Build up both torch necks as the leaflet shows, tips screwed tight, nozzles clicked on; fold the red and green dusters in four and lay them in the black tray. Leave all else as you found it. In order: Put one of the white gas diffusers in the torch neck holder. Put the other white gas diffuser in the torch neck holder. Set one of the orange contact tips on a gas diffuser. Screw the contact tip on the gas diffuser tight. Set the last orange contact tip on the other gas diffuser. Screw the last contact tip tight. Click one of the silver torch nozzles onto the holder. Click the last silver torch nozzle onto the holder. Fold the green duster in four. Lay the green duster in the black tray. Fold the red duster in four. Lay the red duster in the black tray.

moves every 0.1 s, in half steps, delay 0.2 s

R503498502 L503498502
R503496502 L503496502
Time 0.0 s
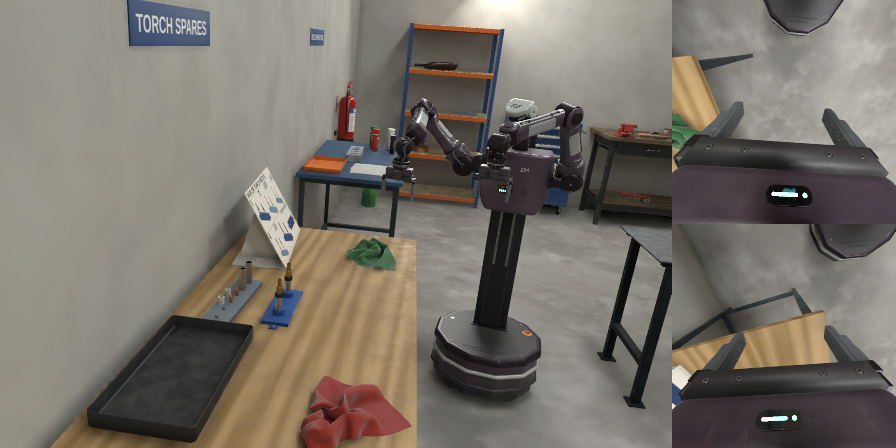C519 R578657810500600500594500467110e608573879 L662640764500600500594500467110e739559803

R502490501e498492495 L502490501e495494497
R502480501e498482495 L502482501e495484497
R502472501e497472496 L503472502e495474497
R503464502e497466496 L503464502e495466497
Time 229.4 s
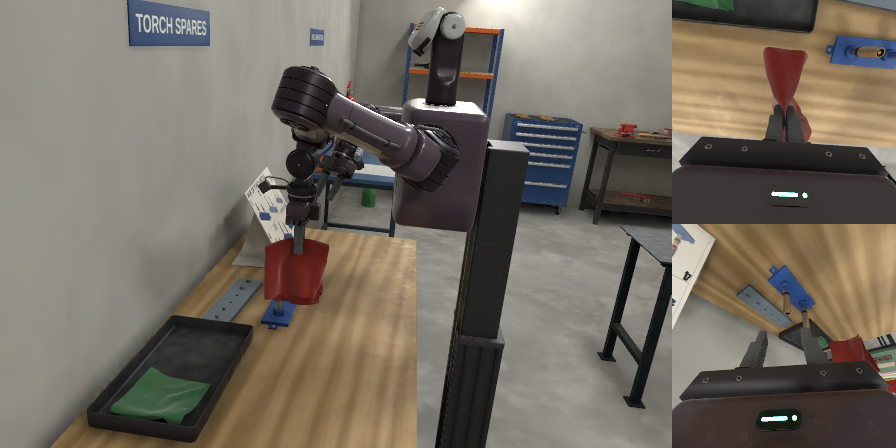C519 R500620665463585462572500431046e600558699 L487624557500600499515501599004e490528488

hold
hold
hold
hold
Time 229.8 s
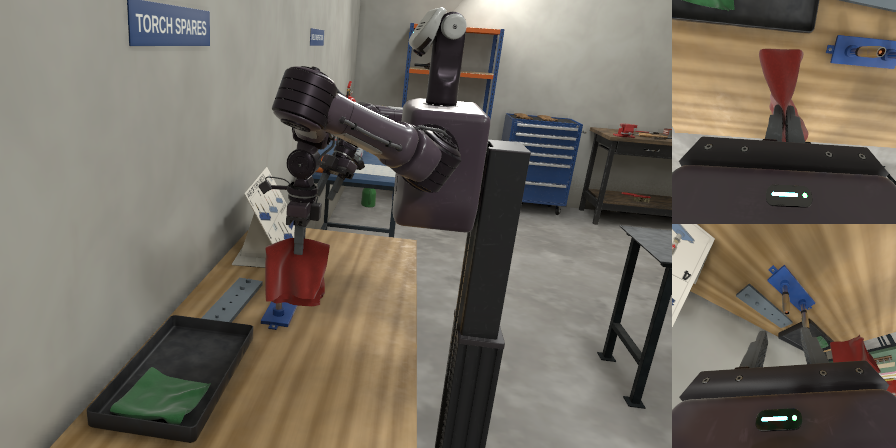C519 R500620665463585462572500431046e600558699 L488624556500600499515501599004e490528488

hold
hold
hold
hold
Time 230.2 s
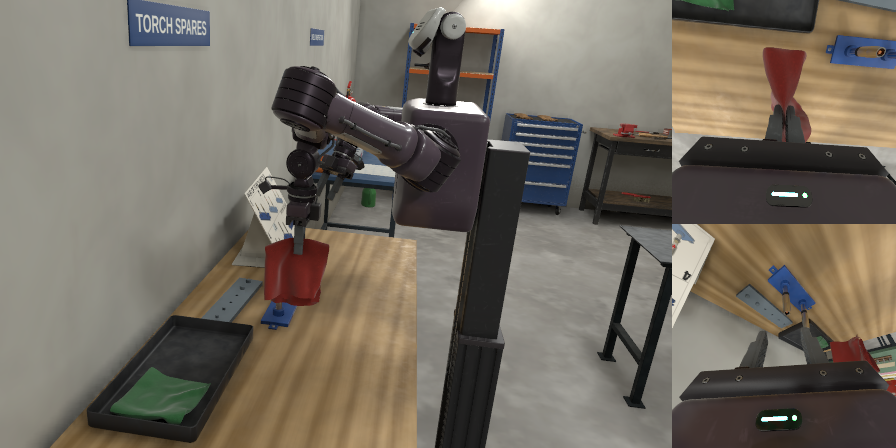C519 R500620665463585462572500431046e600558699 L487624556500600499515501599004e490528488

hold
L488502508
L469504519
L447508537
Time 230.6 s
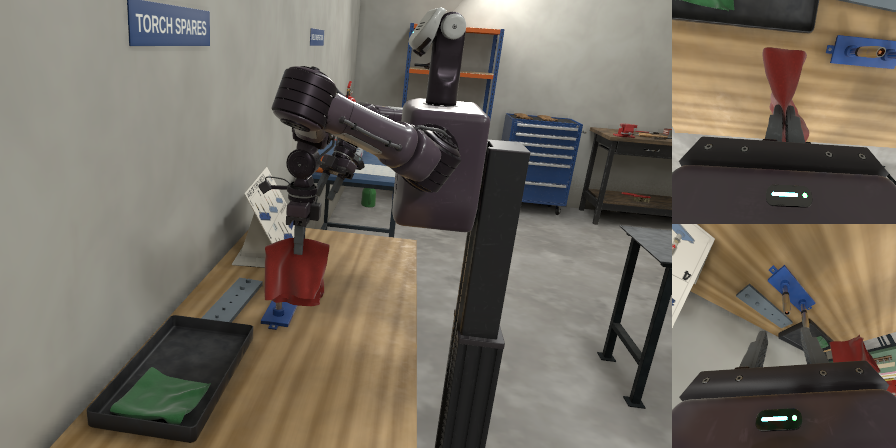C519 R500620665463585462572500431046e600558699 L487624556500600499515501599004e490528488

L427512550
L416514556
L416514556e478506569
L416514556
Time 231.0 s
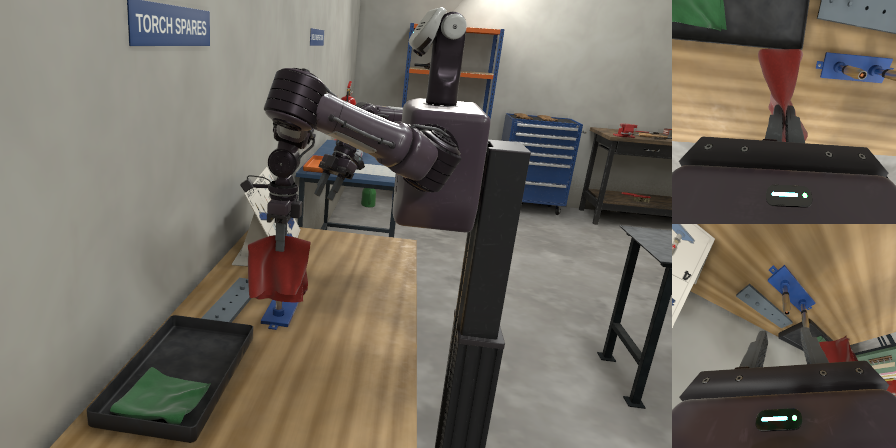C519 R500620665463585462572500431046e600558699 L471627568500600499515501599004e484530500

L416514558
L418520554502498500500
L421530552
L427548548502500502500
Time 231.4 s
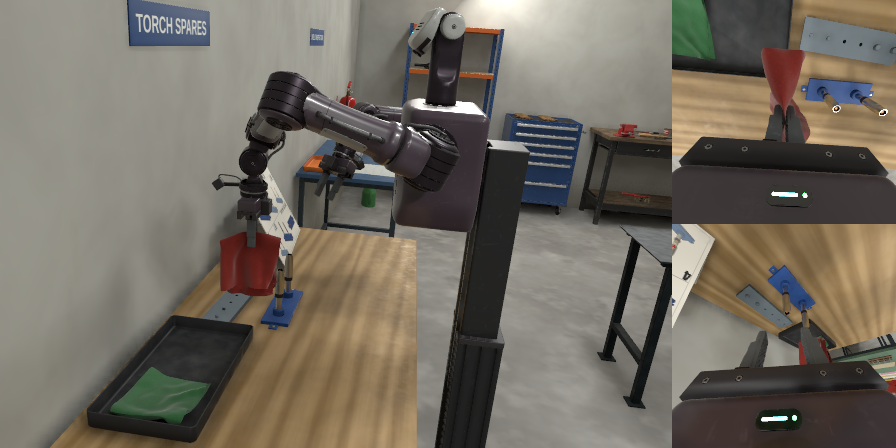C519 R500620665463585462572500431046e600558699 L455630579500600499515501599004e481532513

L437566542
L449578527504500502500
L460582511508500500500
L473578481516500500500
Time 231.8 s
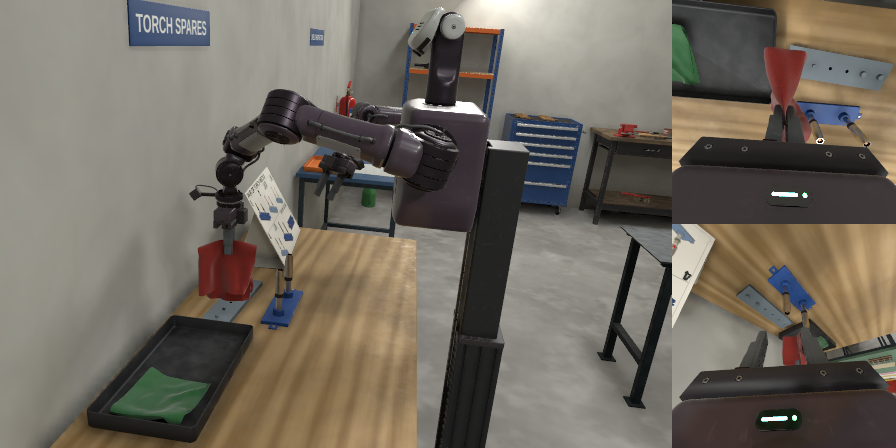C519 R500620665463585462572500431046e600558699 L439643590501600500514500599004e479541531

L487570458524500499500
L493564446528500497500
L496562444528500497500e496540424
L496558444526500499500e502536430
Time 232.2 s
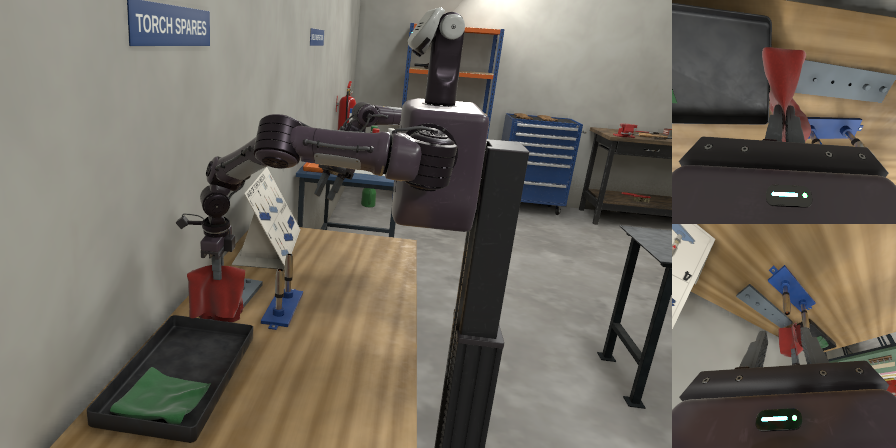C519 R500620665463585462572500431046e600558699 L434659585502599513514487598004e477553528

L496554444522500499500
L494548440516500498500
L494544436512500498500
L494540436512500498500
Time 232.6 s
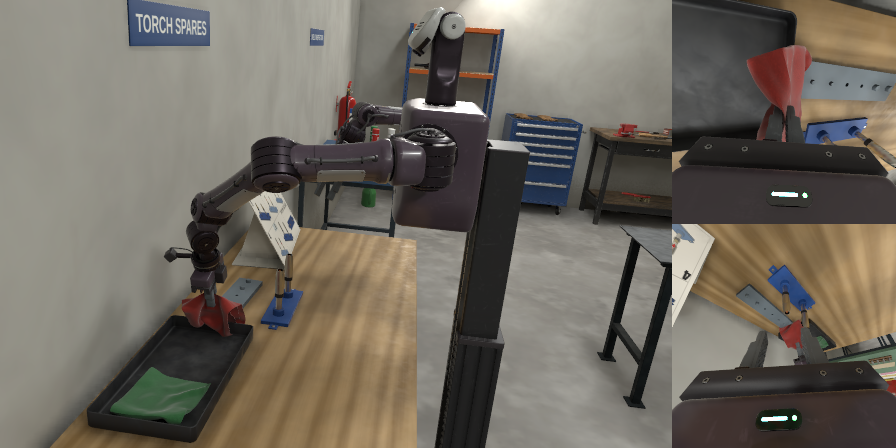C519 R500620665463585462572500431046e600558699 L432674572505595531514468594004e478563509

L494538434510498498500e513540466
L494538434510498498500e515542470
L494538434510500500500
L494534442
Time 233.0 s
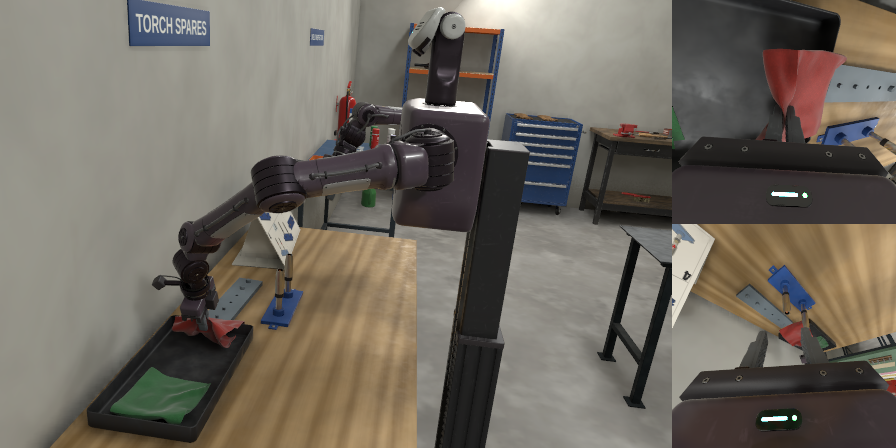C519 R500620665463585462572500431046e600558699 L430681559506592538513462591004e479569502

L493528448504500500500
L495524454
L497522454
L499516466
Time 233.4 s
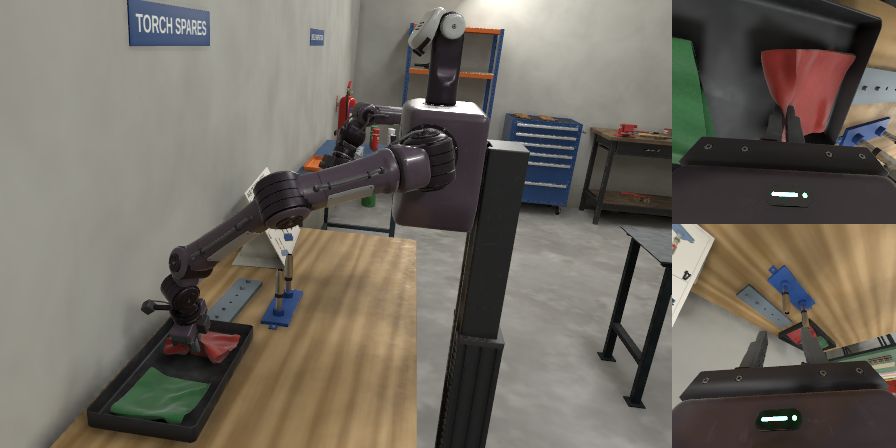C519 R500620665463585462572500431046e600558699 L428689547506591542513458590004e482575498

L499510476
hold
hold
hold
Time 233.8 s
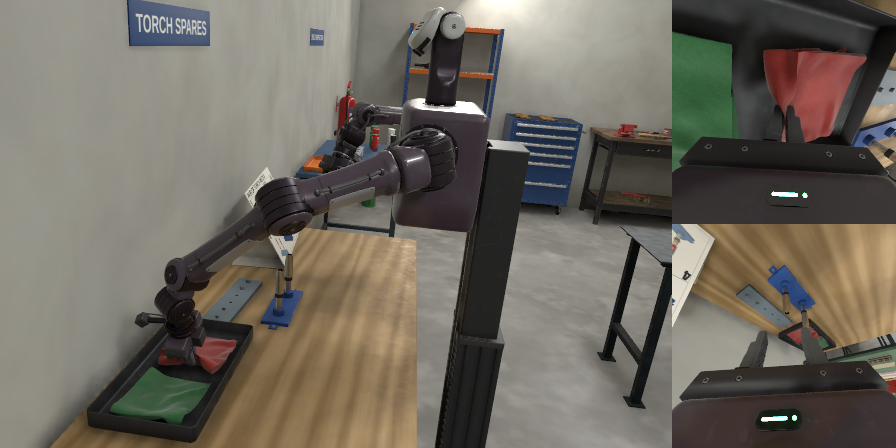C519 R500620665463585462572500431046e600558699 L427692541506591542513458590004e483578498

hold
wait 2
L502500498500500500521
hold
L504498498
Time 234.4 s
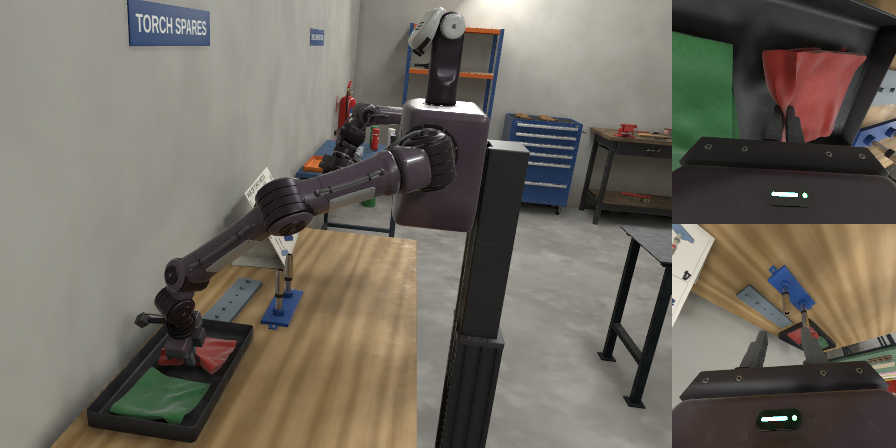C519 R500620665463585462572500431046e600558699 L427692541506591542513458590004e483578498

hold
L502498498
hold
L502498498
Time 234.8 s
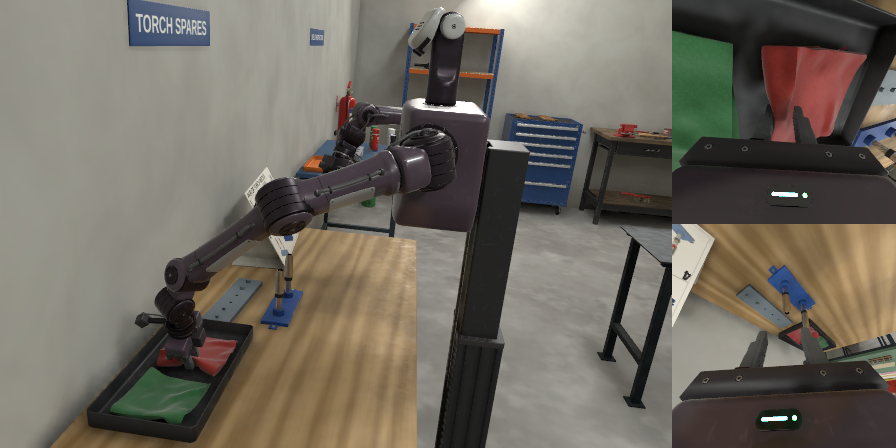C519 R500620665463585462572500431046e600558699 L427692541506591542513458590025e483578498

L502494492
L500488484
L499478472
L501466464
L509442462
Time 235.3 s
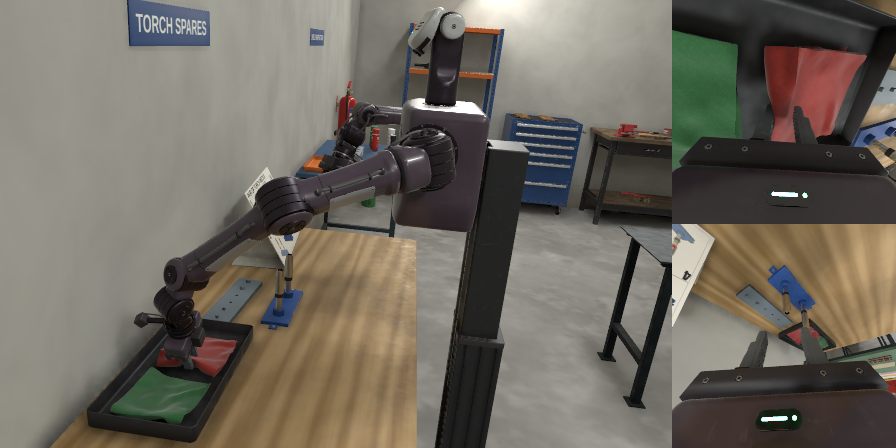C519 R500620665463585462572500431046e600558699 L427691539506591542513458590025e483577497

L521420467e516448438
L533406471
L541404475500498498500
L543416479494484494500
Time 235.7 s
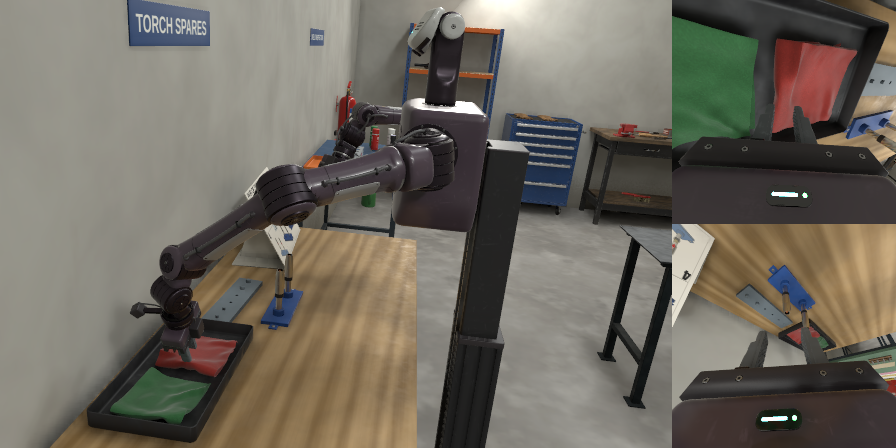C519 R500620665463585462572500431046e600558699 L429679532505591542513458590025e485568486

L544432483488466488500
L546440485484454484500
L548444485480448483500
L552444485480446483500
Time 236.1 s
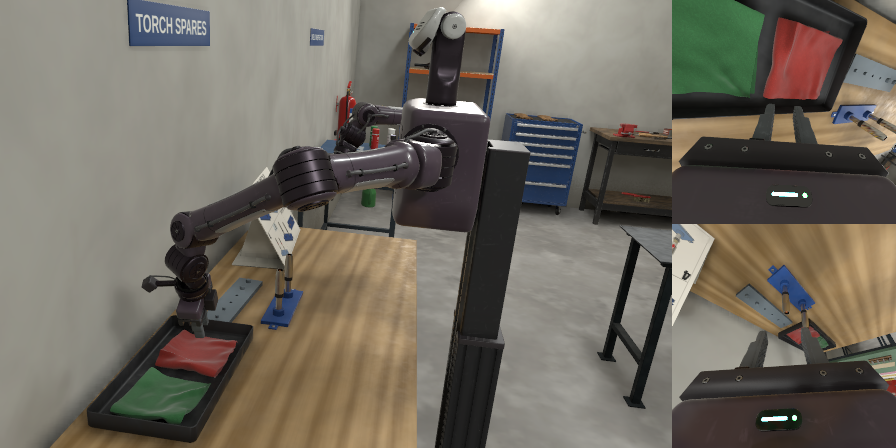C519 R500620665463585462572500431046e600558699 L438661527504592539499461592025e494557471

L554444483482446484500
L555444481482448482500e520478485
L557446482480448481500e516472488
L557448478480446481500e514474492
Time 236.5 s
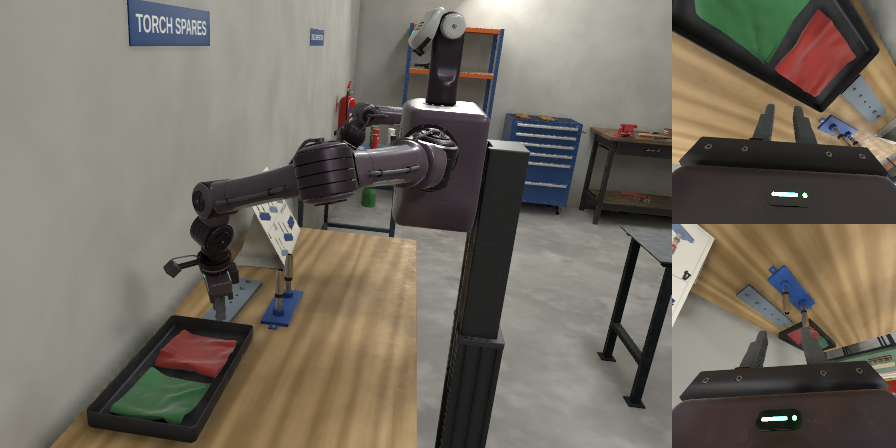C519 R500620665463585462572500431046e600558699 L448649524502596527459477588025e502553463

L555450475482446484506
L547456477492446486500
L541464481506446490514
L534470483516446492500
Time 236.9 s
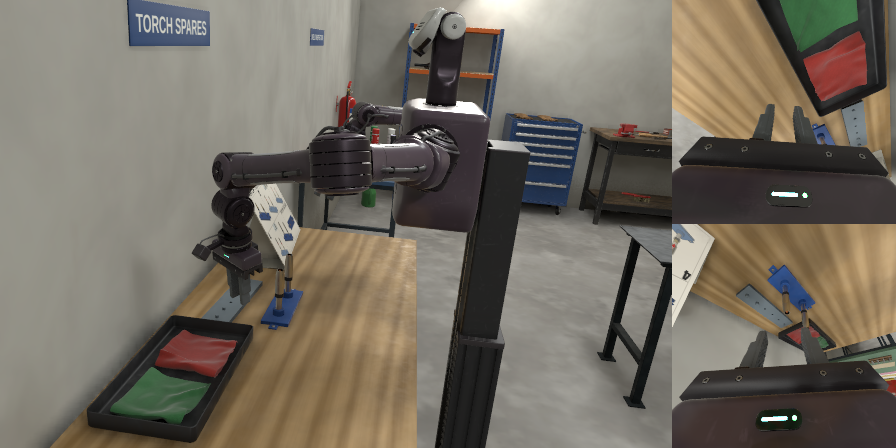C519 R500620665463585462572500431046e600558699 L460637519506599515425495566025e507548460

L528472485520446495507
L526472485522446497500
L526472483522446499500
L524472483522446499500
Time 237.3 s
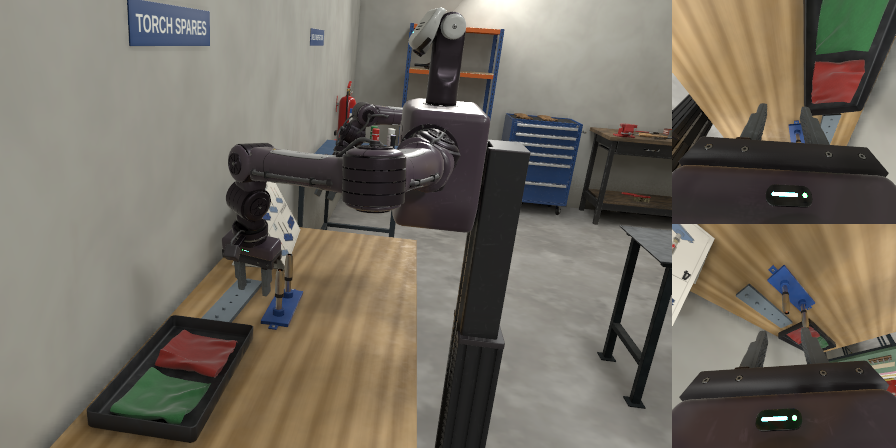C519 R500620665463585462572500431046e600558699 L467630516503597526404495529046e521552451

L524474483524448499500
L525474481524448499500
L523476479522448499500e590544498
L516480482516460498500e568542506
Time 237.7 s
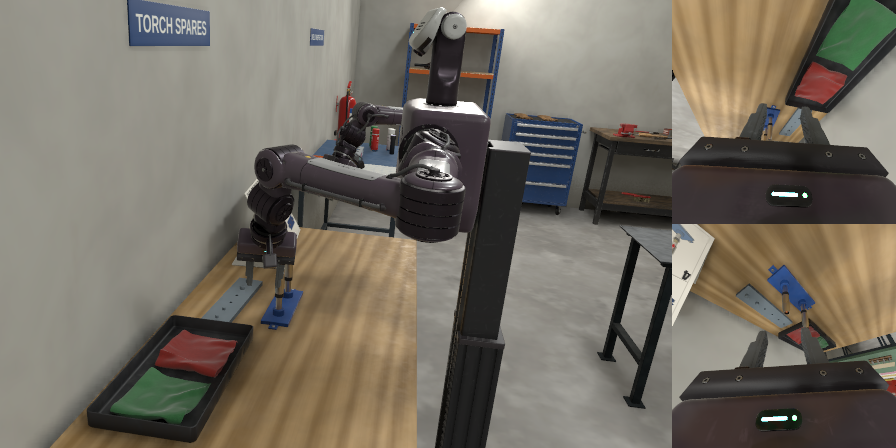C519 R500620665463585462572500431046e600558699 L473624511488590542402496482046e548562444

L512486488510474498500e544524505
L506494494506486500500e522506503
hold
hold
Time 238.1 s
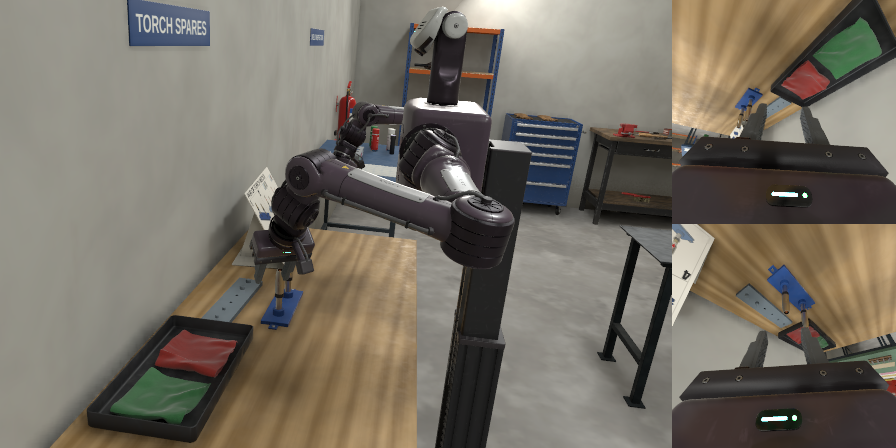C519 R500620665463585462572500431046e600558699 L476620508477585547410499457046e559567445

hold
hold
hold
hold
